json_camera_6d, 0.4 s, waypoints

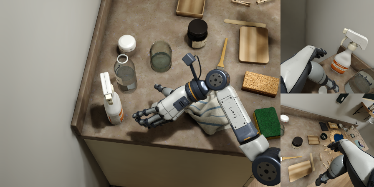R 378 -330 978, 7 46 88, -60 -69 41, 96, tips 15 -12 123, 21 106 124, 4 106 125, -13 107 122, -28 104 102. L 22 24 1071, -64 -4 77, 52 -76 39, 96, tips 15 12 123, 21 -106 124, 4 -106 125, -13 -107 122, -28 -104 102. Camera 1080, -7 -46 -88
{"right": {"position": [0.378, -0.330, 0.978], "rotation": [-0.797, 0.557, -0.232, -0.600, -0.689, 0.406], "gripper": 0.096, "thumb": [0.015, -0.012, 0.123], "index": [0.021, 0.106, 0.124], "middle": [0.004, 0.106, 0.125], "ring": [-0.013, 0.107, 0.122], "little": [-0.028, 0.104, 0.102]}, "left": {"position": [0.022, 0.024, 1.071], "rotation": [-0.565, -0.651, -0.507, 0.521, -0.758, 0.393], "gripper": 0.096, "thumb": [0.015, 0.012, 0.123], "index": [0.021, -0.106, 0.124], "middle": [0.004, -0.106, 0.125], "ring": [-0.013, -0.107, 0.122], "little": [-0.028, -0.104, 0.102]}}

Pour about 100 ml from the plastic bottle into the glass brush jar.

{"right": {"position": [0.377, -0.330, 0.978], "rotation": [-0.797, 0.557, -0.232, -0.600, -0.689, 0.406], "gripper": 0.096, "thumb": [0.015, -0.012, 0.123], "index": [0.021, 0.106, 0.124], "middle": [0.004, 0.106, 0.125], "ring": [-0.013, 0.107, 0.122], "little": [-0.028, 0.104, 0.102]}, "left": {"position": [0.031, -0.030, 1.078], "rotation": [-0.448, -0.634, -0.630, 0.536, -0.755, 0.378], "gripper": 0.096, "thumb": [0.015, 0.012, 0.123], "index": [0.021, -0.106, 0.124], "middle": [0.004, -0.106, 0.125], "ring": [-0.013, -0.107, 0.122], "little": [-0.028, -0.104, 0.102]}}
